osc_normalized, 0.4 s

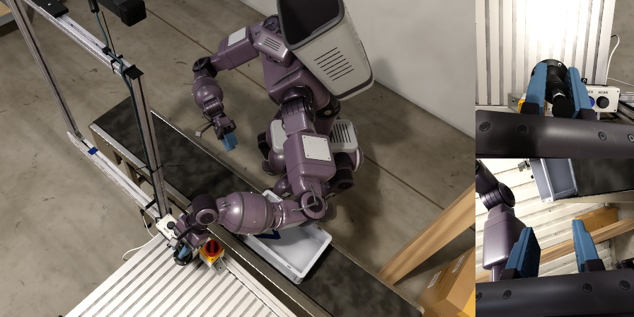R 463 278 130, -39 87 -31, 13 -28 -95, 40. L 639 726 201, 43 36 -83, 64 -77 0, 21. Camera 555 1171 1346, -8 -56 -82, -100 5 6

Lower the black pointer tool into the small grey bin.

[0.000, 0.000, 0.000, 0.000, 0.000, 0.000, 0.14, -0.571, -0.171, 0.050, -0.002, -0.002, -0.120, 1.00]
